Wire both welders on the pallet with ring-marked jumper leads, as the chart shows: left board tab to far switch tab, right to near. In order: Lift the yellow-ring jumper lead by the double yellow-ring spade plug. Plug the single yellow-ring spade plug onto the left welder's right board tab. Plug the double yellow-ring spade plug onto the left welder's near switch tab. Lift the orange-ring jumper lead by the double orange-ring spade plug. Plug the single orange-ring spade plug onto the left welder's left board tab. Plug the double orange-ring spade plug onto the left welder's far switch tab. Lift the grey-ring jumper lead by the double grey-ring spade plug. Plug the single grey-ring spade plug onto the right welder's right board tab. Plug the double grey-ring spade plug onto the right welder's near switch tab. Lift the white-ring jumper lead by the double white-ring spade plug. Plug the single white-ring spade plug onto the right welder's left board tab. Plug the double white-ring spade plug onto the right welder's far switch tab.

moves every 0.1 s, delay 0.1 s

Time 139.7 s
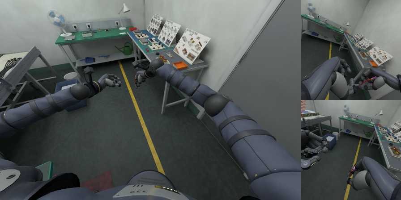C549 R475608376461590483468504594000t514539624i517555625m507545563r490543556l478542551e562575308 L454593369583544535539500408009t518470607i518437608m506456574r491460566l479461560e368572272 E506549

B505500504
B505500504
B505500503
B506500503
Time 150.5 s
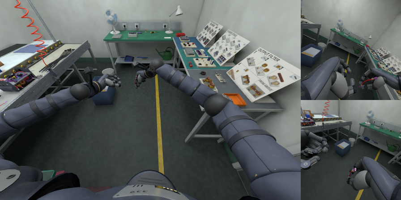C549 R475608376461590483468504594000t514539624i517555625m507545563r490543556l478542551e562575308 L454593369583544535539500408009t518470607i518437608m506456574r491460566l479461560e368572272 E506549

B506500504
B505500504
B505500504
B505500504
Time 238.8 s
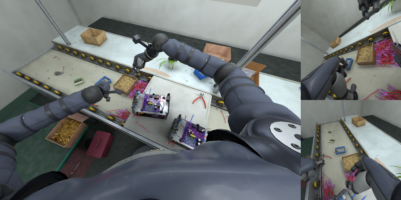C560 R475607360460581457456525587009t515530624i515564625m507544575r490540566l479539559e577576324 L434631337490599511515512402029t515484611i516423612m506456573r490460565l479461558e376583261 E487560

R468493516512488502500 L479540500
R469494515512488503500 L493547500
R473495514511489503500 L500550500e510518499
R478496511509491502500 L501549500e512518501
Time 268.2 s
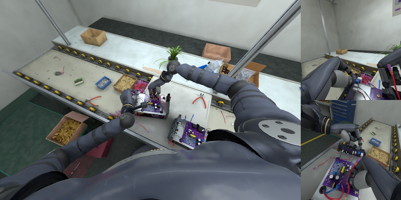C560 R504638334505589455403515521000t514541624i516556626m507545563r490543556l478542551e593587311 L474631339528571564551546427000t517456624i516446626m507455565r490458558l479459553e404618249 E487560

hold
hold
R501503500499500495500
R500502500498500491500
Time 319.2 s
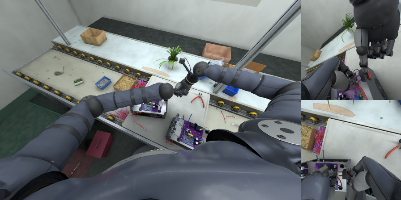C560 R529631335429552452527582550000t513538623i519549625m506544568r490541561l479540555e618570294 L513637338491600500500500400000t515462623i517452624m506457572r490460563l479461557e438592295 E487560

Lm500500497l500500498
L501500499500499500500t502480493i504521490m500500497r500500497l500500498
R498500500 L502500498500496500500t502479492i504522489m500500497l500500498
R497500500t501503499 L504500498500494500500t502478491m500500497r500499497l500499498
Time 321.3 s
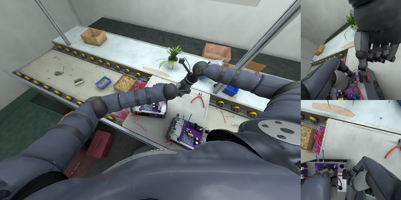C560 R529632335430553452528582550000t513538623i518549625m506544568r490541561l479540555e617570295 L514637338490599500511501401000t513458623i517450625m506455563r490457556l478458551e442593295 E487560

Ri500504500
Ri500504500 L507500497499501499500
R495500500i500504500 L505500498t505478490i506527486m500500501r500501501l500500501
R498500500 L502500500t504489496i503513494m500501505r500502504l500500503
R500500500t501502499i501504500 L500500501t502502500i499495500m500499507r500502507l501502507
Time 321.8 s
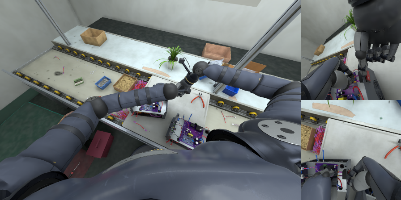C560 R529631335430553452528582550000t513538623i518549625m506544568r490541561l479540555e618570295 L514637338490599499511500401000t513458623i517450625m506455563r490457556l478458551e442593295 E487560

R501500500i501503500 L501500502t501507501i499489501m500501509r500502508l501502504
R501499500i500503500 L502499503t500508501i496490500m500501507l500501502
R502497500i500503500 L501499504t502507501i497493500r500501503l500500502
R503493500i500503500 L501495503t502506501i498499499r500500502
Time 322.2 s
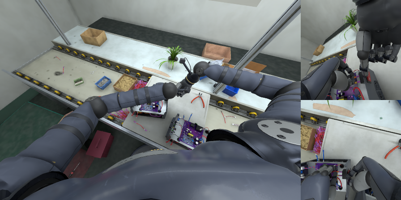C560 R529631335429552452527582550000t514538623i519549625m506544568r490541561l479540555e618570294 L514636339491600499511500401000t513463624i517441626m506456573r490460564l478460556e442593295 E487560

R503488499t500503499i500503500 L501488501t502504501i499501500e500489506
R503482499i500503500 L501479500t502502501l500500501e498478512
R502476500i500503500 L500469500t500499500e497468517
R500476500i500502500 L500465500t500497500e497465517
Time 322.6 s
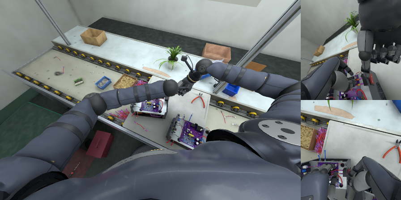C560 R531626335429552453527582550000t513538622i519549625m506544568r490541561l479540555e619568293 L514631339491600499511500401005t515469625i516441625m506456574r490460566l478460558e442588298 E487560

R499481500 L499469500l501501501e498468513
R500488499i500502500 L500480500e499478508
R500495500t501503500 L500491500e500490503
R500499500 Le500497501
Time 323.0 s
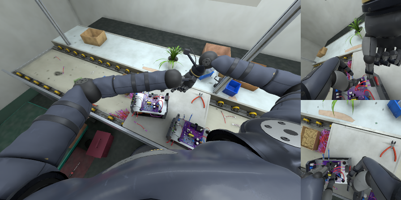C560 R531618335429552453527582550000t513538622i519549625m506544568r490541561l479540555e620565293 L514619339491600499511500401002t515466625i516441625m506456574r490460566l479461559e441575303 E487560

Ri500502500
Rt501503499
Lt500501500i500498501
Lt499511502i499486503
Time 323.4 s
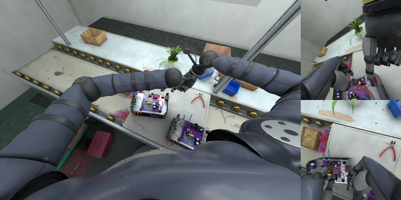C560 R531617335429552452527582550000t513539623i519549625m506544568r490541561l479540555e620565293 L514618339491600499511500401002t515466625i516441626m506456574r490460566l479461560e441574304 E487560

Lt499527502i499470502
Lt500539499i499462498
Lt501535496i501469495
Li501483496
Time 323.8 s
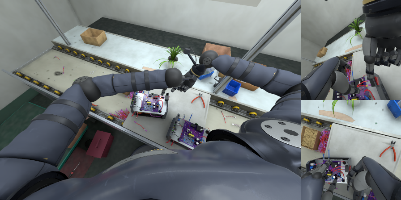C560 R531617335429552452527582550000t513539623i519549625m506544568r490541561l479540555e620565293 L514618339491600499511500401052t515498626i514405627m506456574r490460566l479461560e441574304 E487560

Lt500509498
hold
Ri500502500
R499498504503498500500t501501499i500504500 L494497498501504501500t500488502i500509502
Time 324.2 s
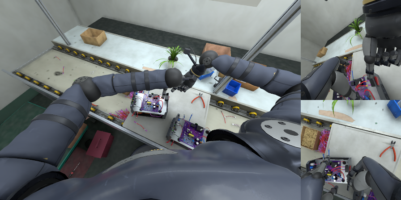C560 R531617335429552452527582550000t513539623i519549625m506544568r490541561l479540555e620565293 L514618339491600499511500401072t515512623i515394624m506456574r490460566l479461560e441574304 E487560

R496494512510495499500t501495500i500509501m500500502r500500502l500500502 L484492495501510502500t500486502i500511502
R494491517515493498500t501489501i499516502m500499505r500498503 L475488493501515503500t500486499i500512501
R493490518516492497500t501489501i498520502m500500505r500498504 L471487492501517503500t500490494i500511494
R493490518516492497500t500494501i498511500r500499503l500500502 L471490495500518503500t500491488i500510490
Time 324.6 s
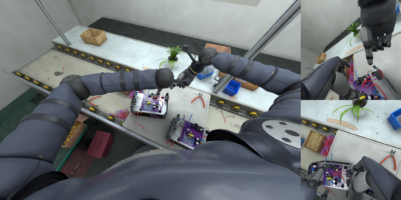C560 R529615340434561456524573564005t514532623i518559627m506543572r490540563l479540557e619565294 L506614337487599502494502400049t515496624i515408626m506456574r490460566l479461560e432572304 E487560

R494491517516492498500i498503499 L473495499498518503500t500495491i500506490
R495491518516491498500t500501500i498498498m500500501r500501501 L474499504497518502500t500498494i500503492
R495491518516491498500i499498499l500500501 L475502509497518501500t500497497i500502499e464492489
R494492517516492498500 L474505511496517500500t500492496i500507499m500500498r500500498l500499499e467492488
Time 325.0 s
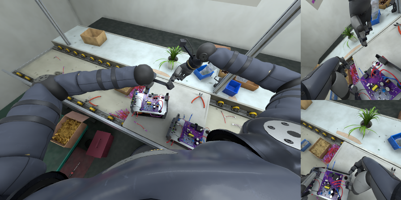C560 R527612348441572463517557581012t514528624i516565626m506544574r490540566l478540558e617565297 L496612337485599504470499405037t515489614i516417614m506456574r490460566l479461560e415568301 E487560

R494492517517492498500t500501500l500499501 L474506512496517500500t500497498i500502500m499500500r500500499l500499500
R494492517516492498500 L474507513496517500500t500495499i500505498m500500498r500500498l500500499
R495491517516492498500t500501501 L474508513496518501500t500493499i501507498m500500497r500500497l500500497
R495491517516492498500 L472512514496518501500t500491499i501509498
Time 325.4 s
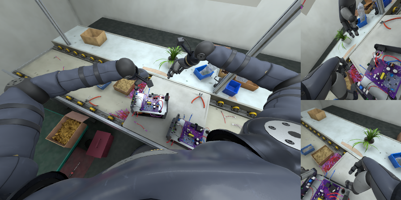C560 R525609357448582476506532595010t514529624i516565626m506544574r490540566l478539560e616566299 L483616343485599502443493418028t515483611i516423613m506456573r490460565l479461559e402566295 E487560

R495492517516492498500 L468516514497517500500t501495499i501505499m500500497r500500497
R495492516516492498500t501501500 L464522513497517501500t500509500i499491500m500500504r500500503l500500503
R495493515515493498500 L461527513498517501500t500510500i499490499r499499503l500500502
R496495512511495499500 L462531512498516501500r499499503l500500502
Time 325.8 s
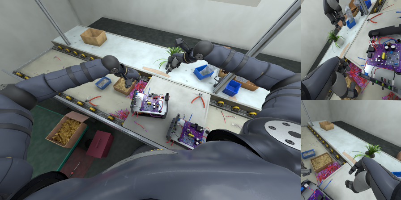C560 R523605365454588490494508600009t515530625i516565626m506544574r490540566l478539560e615566300 L469624349484599501424488436026t516481610i516424612m506457572r491460564l479461558e393566289 E487560

R498498506506497500500 L465536510498514501500m500500501r500500502l500500501
R500499501502499500500e501496500 L474541508499510501500
L486547504500505500500
L495550501501502500500e509522498
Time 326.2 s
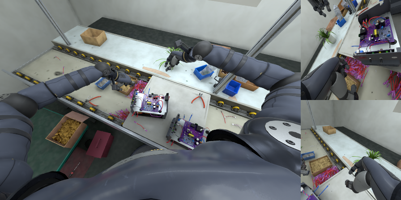C560 R522604367455589496491500600009t515530625i516565626m506544574r490540566l478539560e615566300 L456641353483599502414486451033t516486610i516420611m506456574r490460566l478461559e390572285 E487560

L498551500e512522500
L500549500e514523500
L500545500500500500500e515522499
L500537500
